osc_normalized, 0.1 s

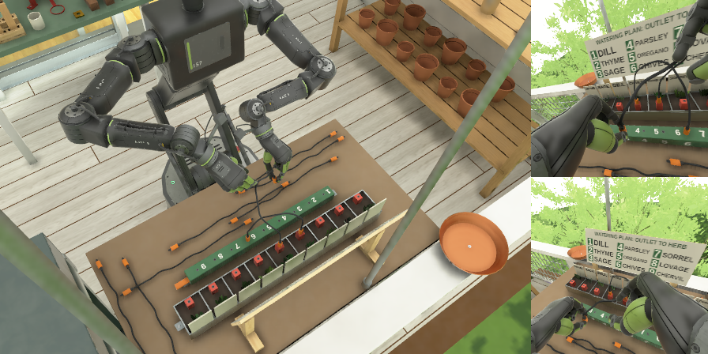R 554 -134 1108, -1 58 -82, 100 5 2, 15, tips 15 26 125, 15 68 125, 7 43 74, -10 40 66, -21 40 59. L 538 -30 990, 28 -25 -93, -88 -46 -14, 0, tips 15 -37 124, 16 -58 126, 6 -45 62, -10 -42 56, -22 -41 51. Base. Camera 1137 -503 2206, -43 31 -85, 55 83 3

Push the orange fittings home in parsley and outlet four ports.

[-0.042, -0.082, 0.010, 0.005, 0.005, -0.036, 0.70, 0.000, 0.000, 0.000, 0.000, 0.000, 0.000, 0.000, 0.000, 0.000, 0.000, 0.000, 0.000, 0.000, 0.000, 0.000, 0.048, -0.026, -0.059, -0.027, 0.025, 0.018, 1.00, 0.000, 0.000, 0.000, 0.000, 0.000, 0.000, 0.000, 0.000, 0.000, 0.000, 0.000, 0.000, 0.000, 0.000, 0.000, 0.000, 0.000, 0.000]
